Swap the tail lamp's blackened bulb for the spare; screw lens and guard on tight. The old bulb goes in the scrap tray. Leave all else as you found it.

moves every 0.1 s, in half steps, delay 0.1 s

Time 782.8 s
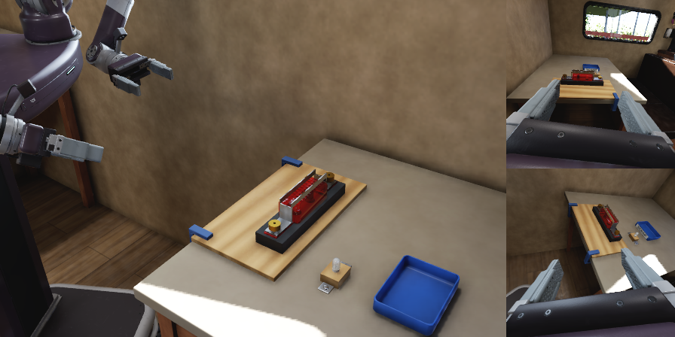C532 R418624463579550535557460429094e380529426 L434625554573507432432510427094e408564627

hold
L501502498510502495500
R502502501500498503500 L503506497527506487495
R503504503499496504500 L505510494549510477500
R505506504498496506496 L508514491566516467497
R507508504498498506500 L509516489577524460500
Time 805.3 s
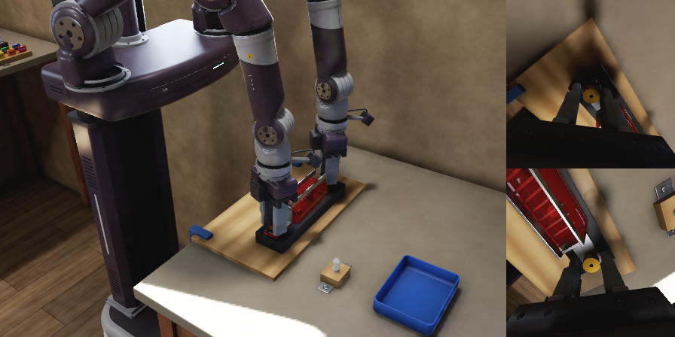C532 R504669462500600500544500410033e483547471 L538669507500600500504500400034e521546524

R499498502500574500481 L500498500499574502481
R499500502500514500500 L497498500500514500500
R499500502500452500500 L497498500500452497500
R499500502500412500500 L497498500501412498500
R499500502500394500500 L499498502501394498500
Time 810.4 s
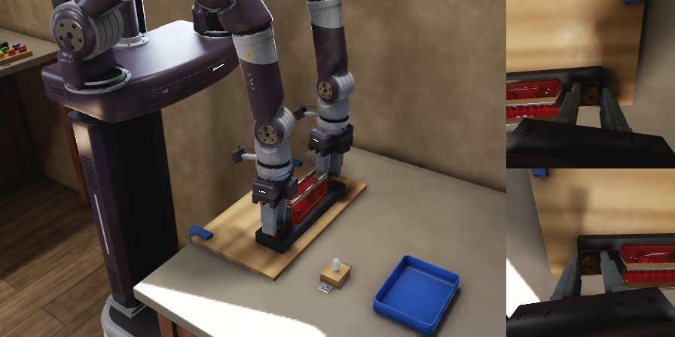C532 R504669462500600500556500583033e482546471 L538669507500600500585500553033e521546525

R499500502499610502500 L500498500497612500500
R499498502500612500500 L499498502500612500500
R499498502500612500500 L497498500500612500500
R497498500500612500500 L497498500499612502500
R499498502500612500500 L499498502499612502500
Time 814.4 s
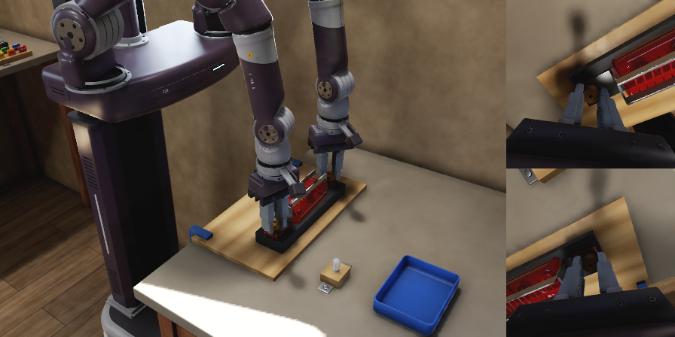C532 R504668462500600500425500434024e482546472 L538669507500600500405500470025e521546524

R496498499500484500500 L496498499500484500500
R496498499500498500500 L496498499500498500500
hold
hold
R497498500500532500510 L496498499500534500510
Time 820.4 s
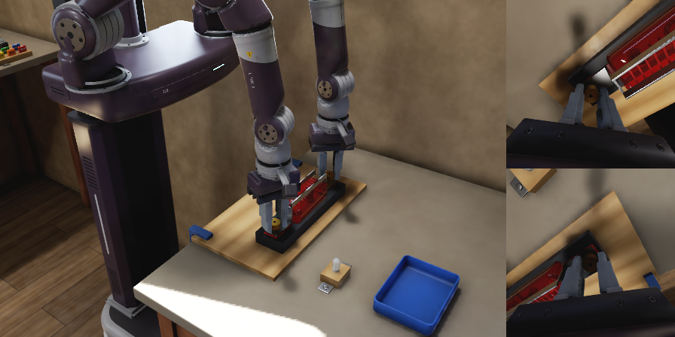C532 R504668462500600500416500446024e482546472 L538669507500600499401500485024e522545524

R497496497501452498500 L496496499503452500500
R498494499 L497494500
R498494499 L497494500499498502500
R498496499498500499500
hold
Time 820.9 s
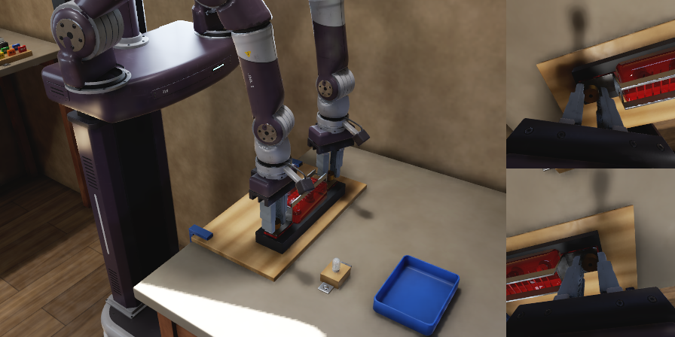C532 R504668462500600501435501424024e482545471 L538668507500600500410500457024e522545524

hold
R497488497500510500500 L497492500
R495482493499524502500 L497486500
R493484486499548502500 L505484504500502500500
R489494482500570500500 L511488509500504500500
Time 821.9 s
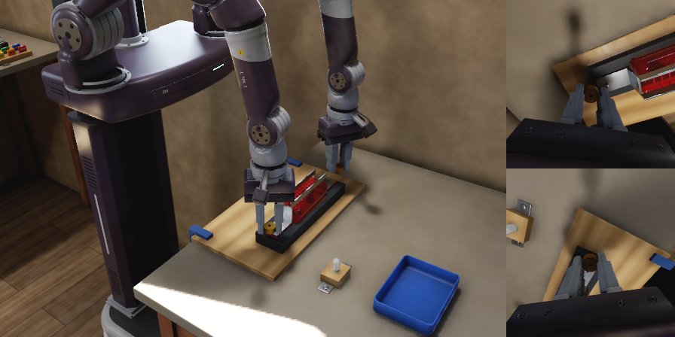C532 R501665455500600500401500511024e479543467 L545665512499600500406499466024e525543528

R488500477499600502500 L532512525498518499500
R488502477500598500500 L520522517498516499500
R490504478500598500500 L509530511500516500500
R490510481499600502500 L502530504500514500500
R492518485499600502500 L499526502500510500500
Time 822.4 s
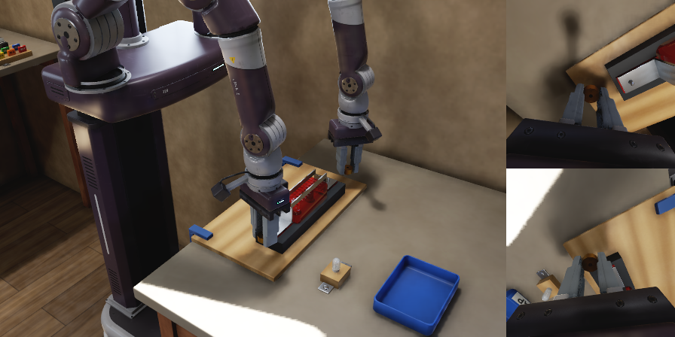C532 R499666448500600500449500586024e477544462 L551671517499600500402499482024e531548532

R494530489498594499500 L499522502500508497500
R495538496498584499500 L500518500498506499500
R498534499500568500500 L497514500
R499528502500552500500 L500508500500502500500
R499520502500532500500 L499506502
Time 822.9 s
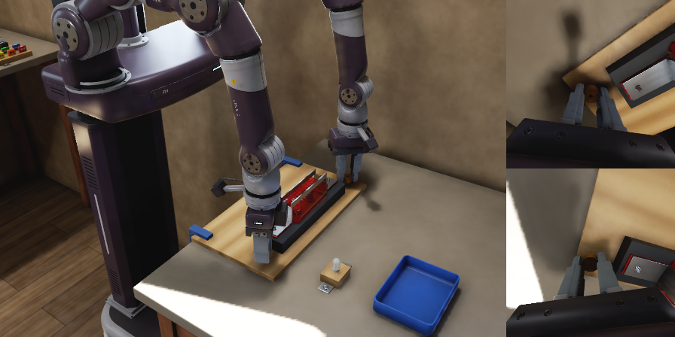C532 R498675446500600500523500597024e479552459 L551677517500600500401500487024e532553531

R496516502500514500500 L497506500
R497508500
L499500502
hold
hold
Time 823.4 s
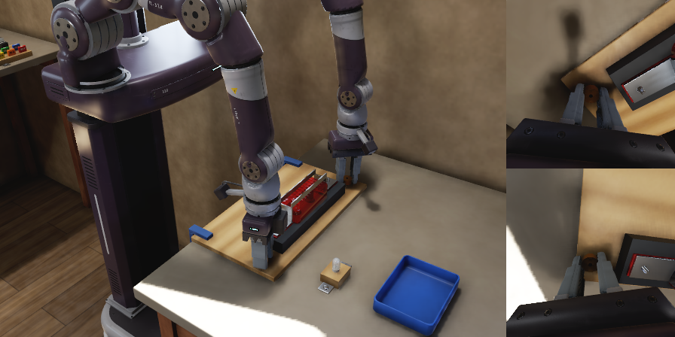C532 R498678446500600500533500594024e479555459 L551678517500600500401500488024e532555531

R499500502500502500516 L499500502500500500516
hold
hold
hold
R500496500500502500500 L500494500
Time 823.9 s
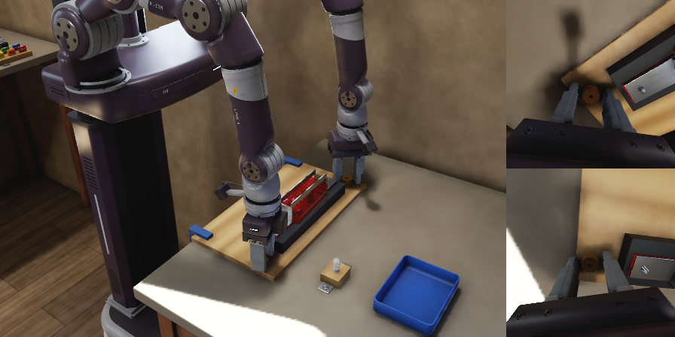C532 R498678446500600500534500594040e479555459 L551678517500600500401500488040e532555531

R499486502500516500500 L497484500500502500500
R499472502500536503500 L497472500502506501500
R497460500502560504500 L494456498502512504503
R497452500503580503497 L489444491499516507513
R497454500509590502500 L473444476494524510500
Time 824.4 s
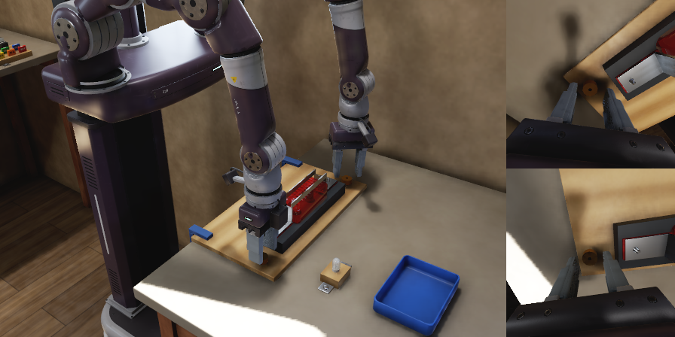C532 R498672447498600502563500578040e479551459 L551671516498600500400498494053e531550531

R496460502513596500500 L459446459485532514512
R494466500516598500500 L451448450481534516500
R494468500517598502496 L448452447478536516507
R496472499520596501500 L445462444474536515500
R497476500523598498500 L443470440470536514500
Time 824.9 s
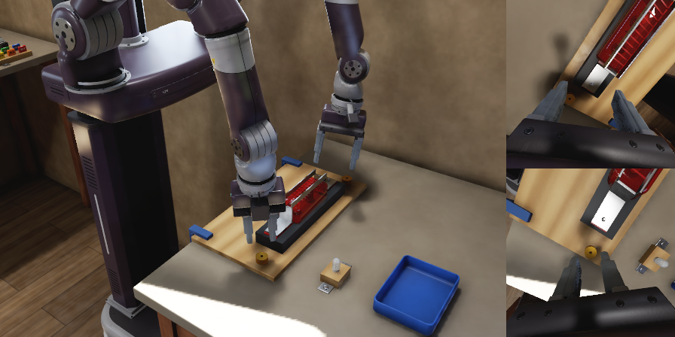C532 R497662447505599514600496498033e473542456 L540658505485598489404488524072e525539531

R498480499523596491500 L445482442465534510500
R498482499524592484500 L449492446464528508500
R500488497524580478500 L455500451465522507500
R501492496522566477500 L460502458468520507503
R503496497521552479500 L468504467473516503500
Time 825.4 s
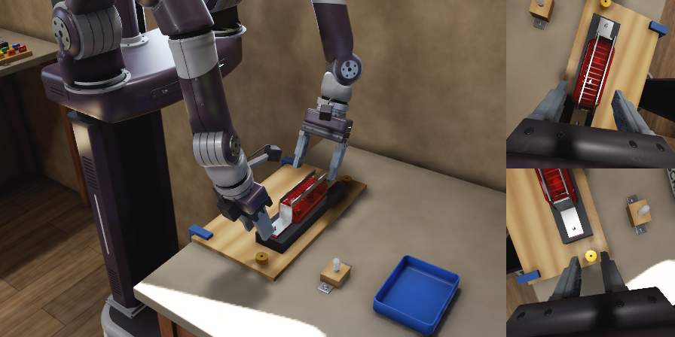C532 R497658446533592523565495424033e463540451 L526655490473590467415493552072e519540531

R501496498519542482500 L477502475479512503500
R500496500515530486500 L483500480483508504500
R500496500509520489500 L488500487487504502500
R500498500505510494500 L491500495493502502500
hold
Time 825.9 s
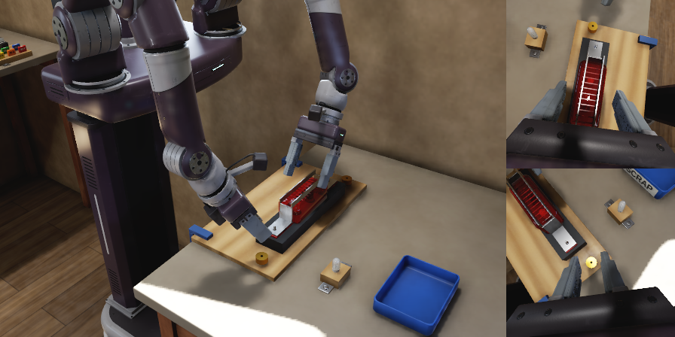C532 R498657445552583522539500408033e455544450 L521656484468584456420500560075e518545531

hold
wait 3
R496496505
hold
hold
hold
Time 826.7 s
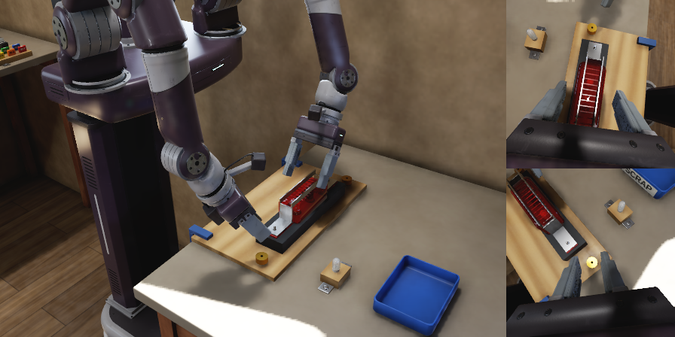C532 R497657446552583522539500408033e454544449 L521656484467584456420500560075e518546531

L498512499500500500496
L495524496500500500493
L494530495
L495532493
L495528496
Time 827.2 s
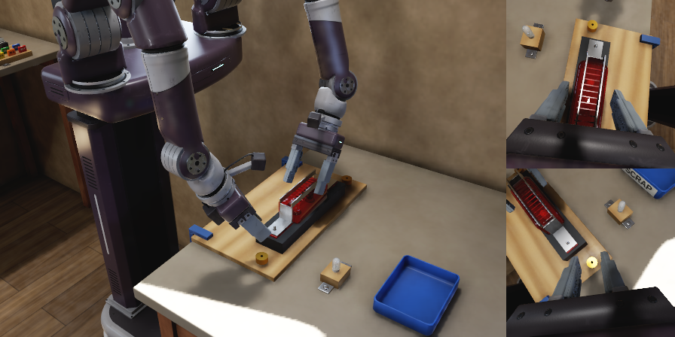C532 R497657446552583522539500408033e454544449 L521660483467584456420500560068e518550530

L497518497
L500508500
L499502502498500499497
L499498502498500499497
L499498502501500498479
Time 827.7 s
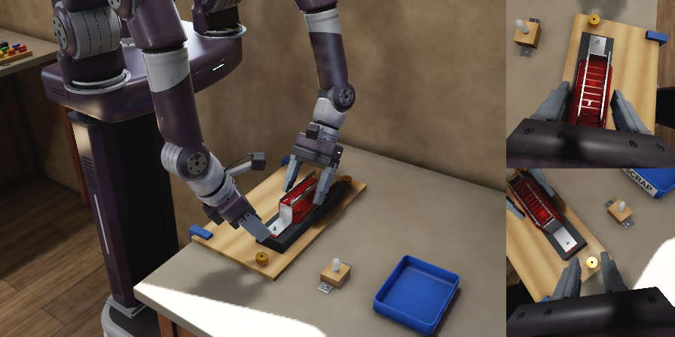C532 R497657446552583522539500408033e454544449 L520665482467583456420500560065e519554528

hold
hold
hold
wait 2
L499488502
L499474502
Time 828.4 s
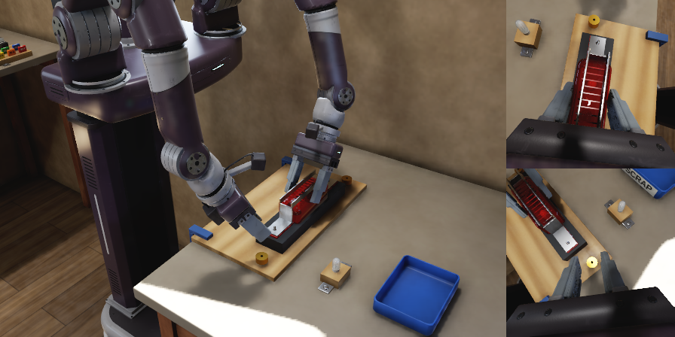C532 R497657446552583522539500408033e454544449 L520665482467583456420500560055e519554528

L502460501500500500500
R500498506 L505452504499498502500
R508500518 L524458515499492502500
R518500531499500502500 L545472528500486500500
R529500549499498502500 L563486541500478500500
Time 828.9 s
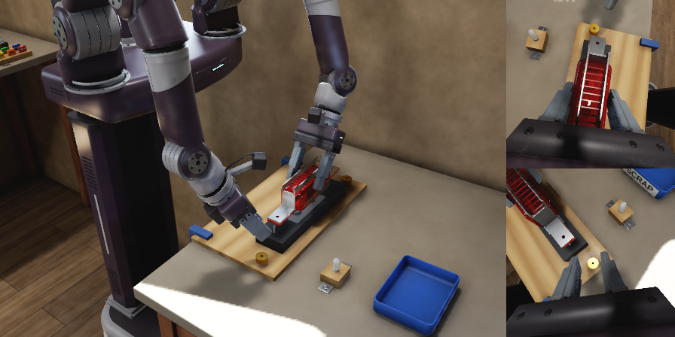C532 R498657447552583522539500408033e455544450 L522656484468584455418500558055e518546531

R539502565499498502500 L573494550500474500500
R544504575499498502500 L572496554500474500500
R547502580499498502500 L566498555500474500500
R549504582 L556498551500476500500
R550504580 L546498548501480498500
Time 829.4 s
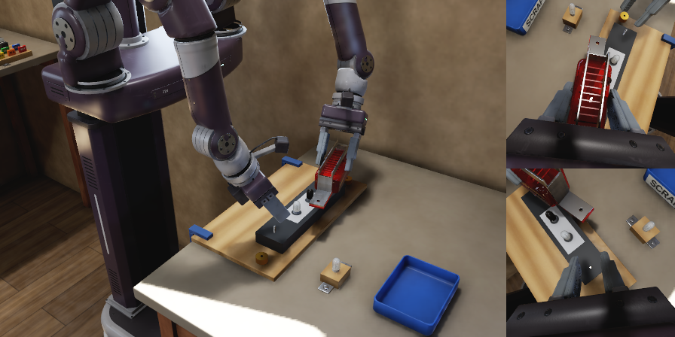C532 R509658464550584522541500409033e463544463 L541654497479583449408500538055e525544542

R547502577 L535498539501484498500
R545500573500502497500 L526498531501488498500
R539502562501502496500 L520498523500492500500
R532502552 L513498516500494500500
R521500537501502498500
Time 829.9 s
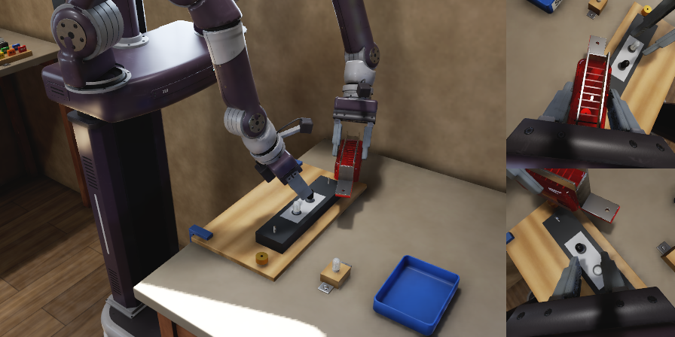C532 R522659484551583522540500408033e470547479 L550654507486584447403500525055e529544549

R513498525501502498500
R505498512 L497496500
hold
hold
hold
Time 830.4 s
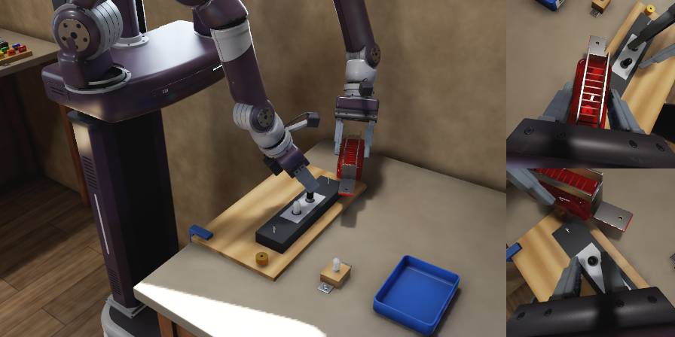C532 R526660490552583522539500408033e471548484 L551654508487584447403500524055e529544550

hold
hold
R497498497
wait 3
R502510501500500500496
R505524504
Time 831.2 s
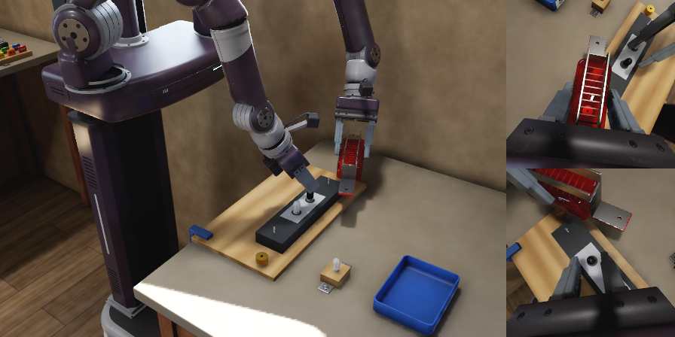C532 R526660490552583522539500408033e471548483 L551654508487584447403500524055e529544550

R506532505500500500496 L497498500
R507532504498500499495
R506526502
R503518503
R499508502501500498500
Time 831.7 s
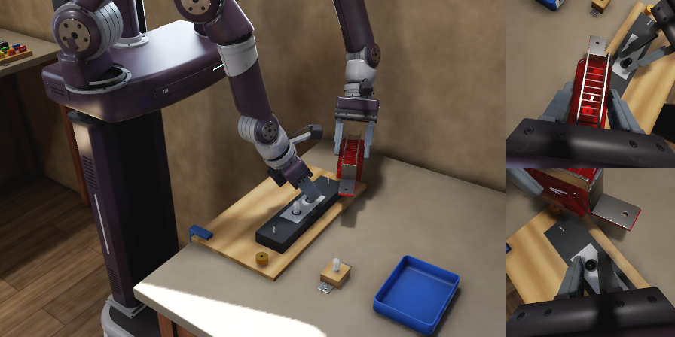C532 R528668491552583522539500408024e474556484 L551654508487584447403500524055e529544550

hold
R497500500
R497500500500500500495
R497498500
R497498500500500500495
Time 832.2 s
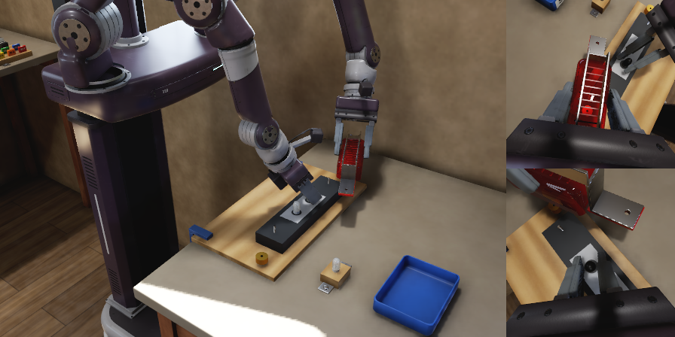C532 R528669491552582522539500408019e474557484 L551654508487584447403500524055e529544550

hold
R498498499500500500495
hold
R497498500500500500495
R497498500500500500504
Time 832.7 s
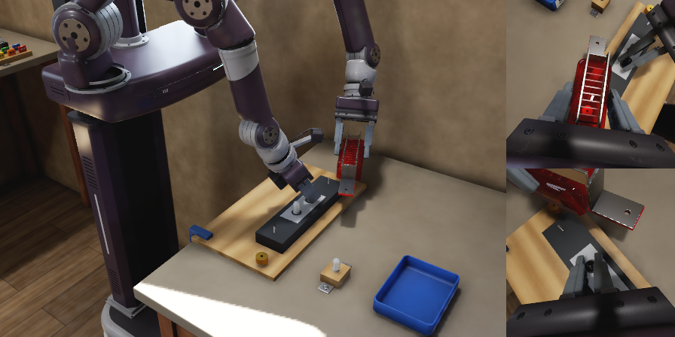C532 R528669491552583522539500408015e474557484 L551654508487584447403500524055e529544550

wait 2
R498486499
R500474500
R500460500
R501450496498502499500
R512452468500508497500
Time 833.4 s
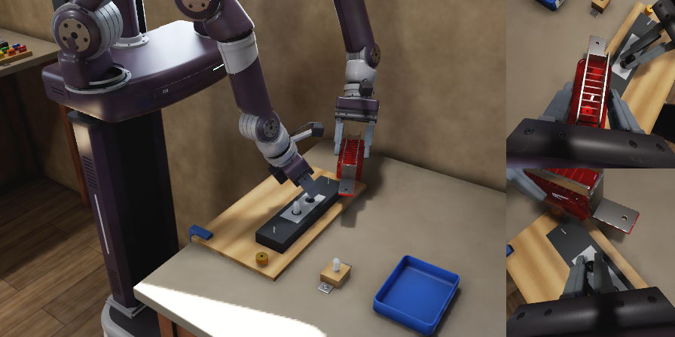C532 R529664491552583522539500408015e473553484 L551655508487584447403500524055e529544550

R522462437503516497500
R532478414501520496500
R538492401500522494500
R541502398500522494500
R544504398500524494500
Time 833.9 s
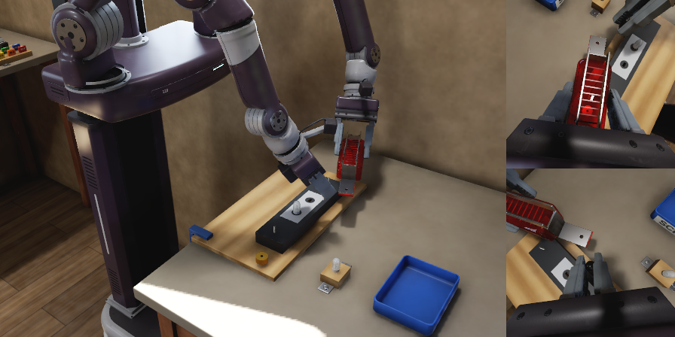C532 R535656474557581516526500404015e473548476 L551654507487584447403500524055e529544550

R548506401500522494500
R554508407498522493500
R562512410498522493500
R566516414498520493500
R569518420500520494500
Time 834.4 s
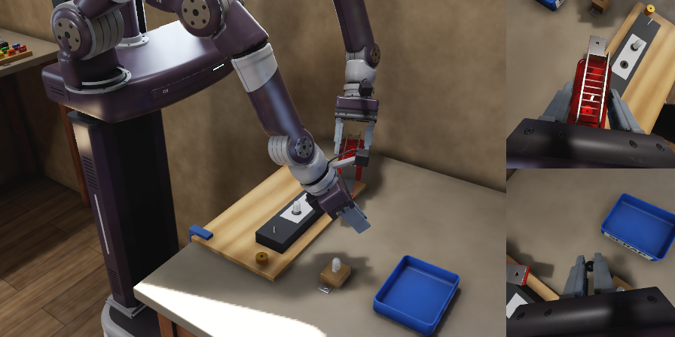C532 R549659448562578505507500400015e479557464 L551654508487584447403500524055e529544550

R570518425500518494500
R563514436497516495500
R553512448497514495500
R538506462498510496500
R525504474498506496500
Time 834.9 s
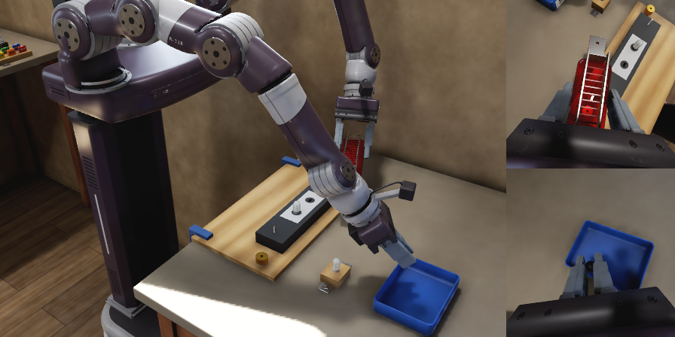C532 R566664430565576495492500400015e486571457 L551654507487584447403500524055e529544550

R513500488
hold
hold
hold
hold
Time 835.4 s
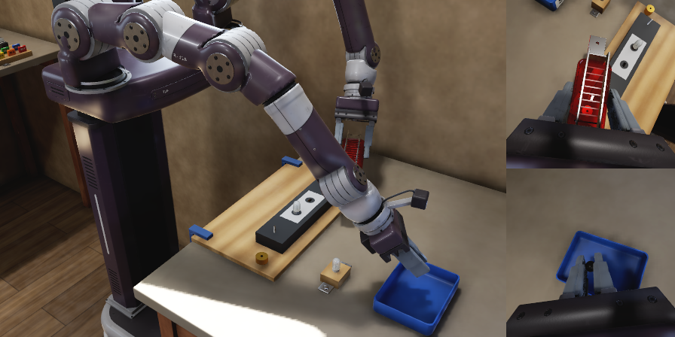C532 R570665426566575493490500401015e487576456 L551654508487584447403500524055e529544550

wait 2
R495498503
hold
R497496503
hold
R496500502
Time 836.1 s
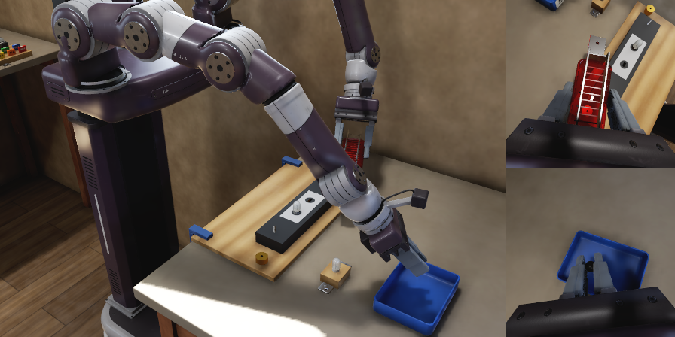C532 R570665426566575493490500401015e487576457 L551654508487584447403500524055e529544550

R497514500
R498530499
R500538497
R503536497
R501530498
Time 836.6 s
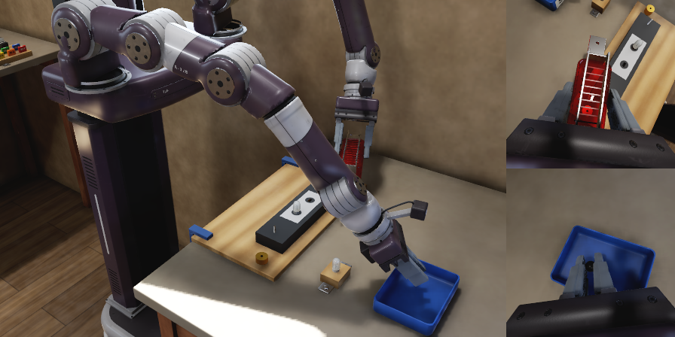C532 R570672426565576493490500401015e487582457 L551654507487584447403500524055e529544550

R497520500
R497508500
hold
hold
hold
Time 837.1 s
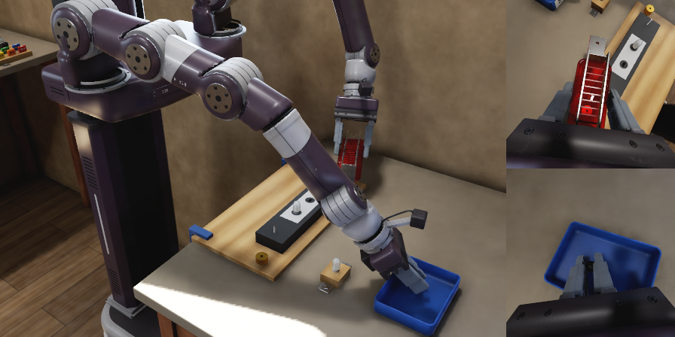C532 R571675426566575493490499401015e486589457 L551654508487584447403500524055e529544550

R497498500500500500500
hold
hold
hold
hold
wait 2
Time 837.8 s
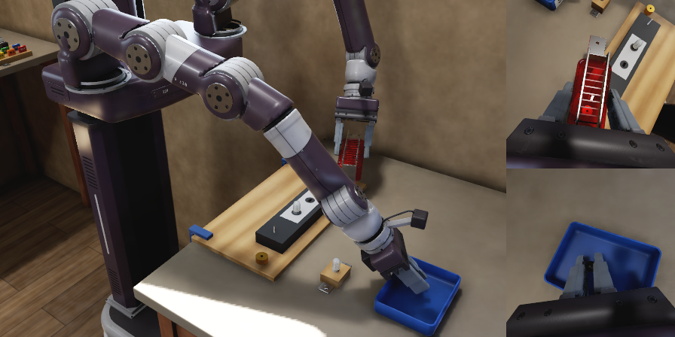C532 R571675425566575493490499401015e486589457 L551654508487584447403500524055e529544550

hold
hold
R496496502500500500510
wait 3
R496488502
R493474502
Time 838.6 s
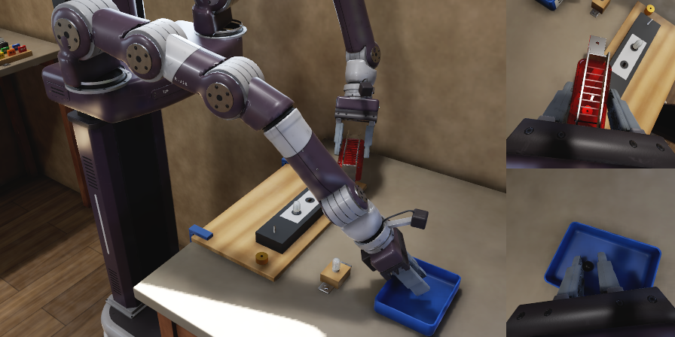C532 R571675425566575493490499401025e486588457 L551654507487584447403500524055e529544550

R482458506502496501500
R464444511500490506500
R439450521498478509503
R410472531498466511500
R395492536500460513504
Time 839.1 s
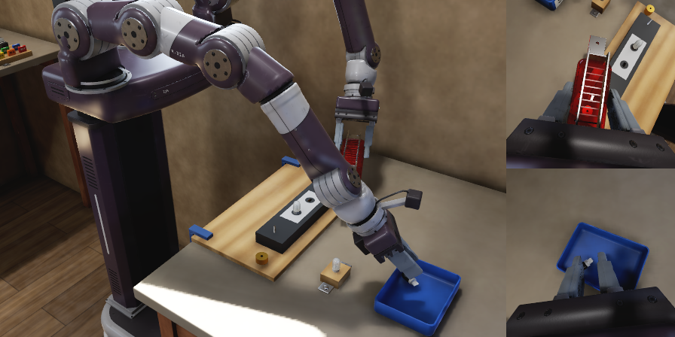C532 R565665428564577497498498400026e486572455 L551654507487584447403500524055e529544550

R394500538501460511500
R402500534503462508500
R416500530503466505500
R434500525503474505500
R453500518502482504500
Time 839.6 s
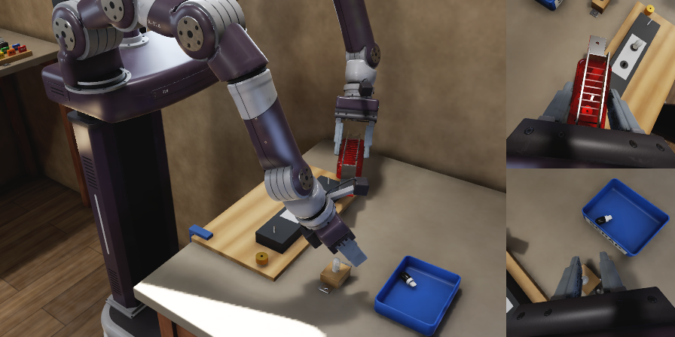C532 R540664436555582517531498405030e478559450 L551654507487584447403500524055e529544550

R471498512502488501500
hold
R493498502502498501500
hold
hold
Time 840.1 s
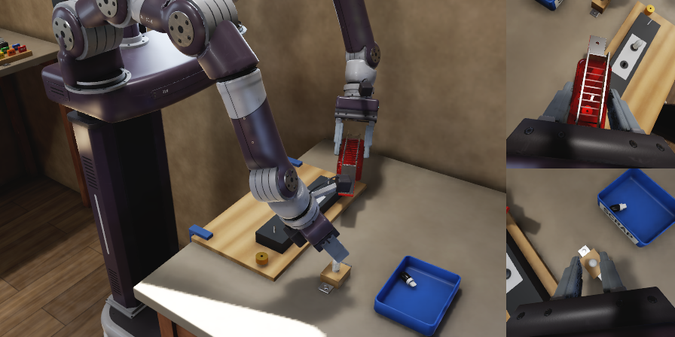C532 R533664438552582522539500408030e476557448 L551654507487584447403500524055e529544550

R502512501
R503524503500500500495
R503532503
R504534501
R503528503
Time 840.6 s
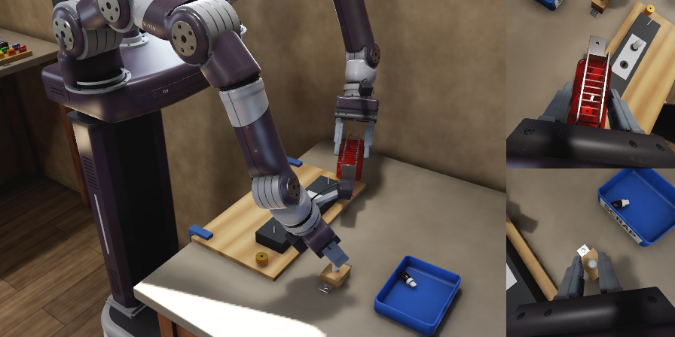C532 R534669438552583523540500408025e477562448 L551654507487584447403500524055e529544550

R500520503
R499508502498502499500
hold
hold
R499500502500500500495
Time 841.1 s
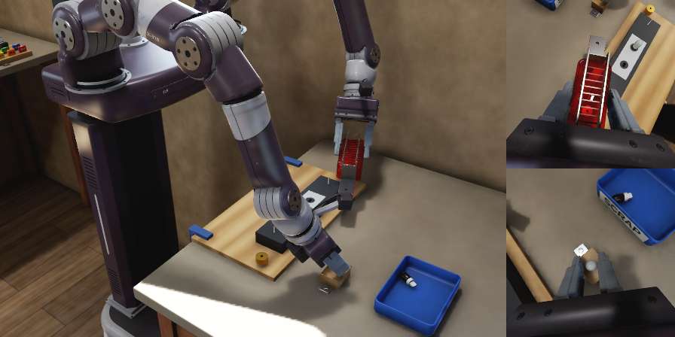C532 R535674439552582522539500408025e478567448 L551654507487584447403500524055e529544550

hold
R497498500500500500495
hold
R497498500500500500495
hold
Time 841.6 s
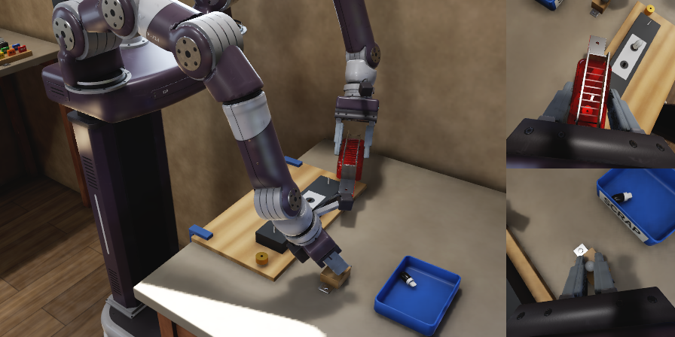C532 R535674438552583522539500408016e478567448 L551654507487584447403500524055e529544550

R499498502500500500495
R499498502500500500504
hold
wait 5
R500486500
R500470500
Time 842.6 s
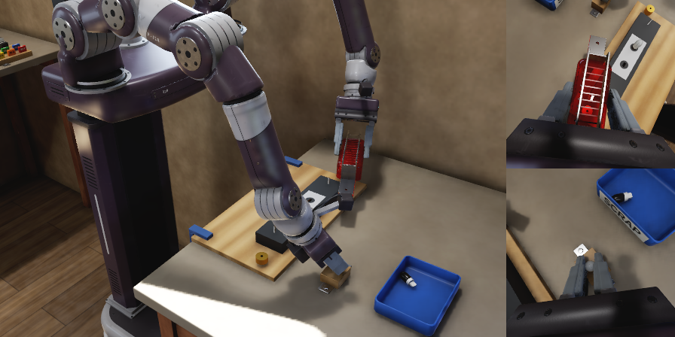C532 R535674439552583522539500408015e478567448 L551654507487584447403500524055e529544550

R497454500
R496446505
R493438526
R492440552502500501500
R489460577500502503500
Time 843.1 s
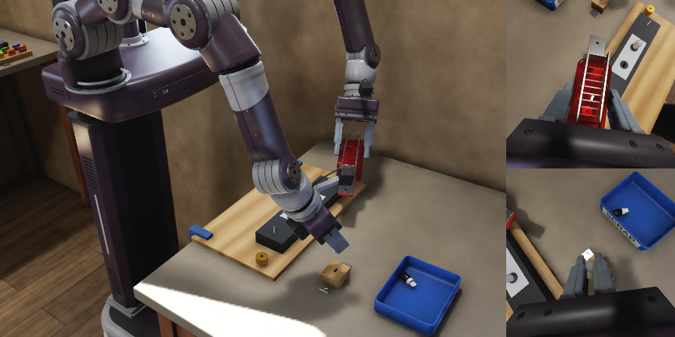C532 R534660442552582521538499408015e477555450 L551654507487584447403500524055e529544550

R486486596
R483498602
R483500602502500501500
R483498602
R483498602500498500500
